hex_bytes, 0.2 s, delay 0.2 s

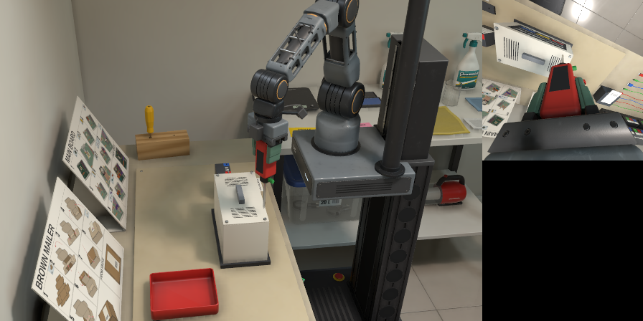R 78 769 1296, 0 100 0, 64 0 -77, 42. Base. Camera 1920, 1 52 85, 100 -2 0

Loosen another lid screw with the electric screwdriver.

7EE8248117F97FB80FA89800800800
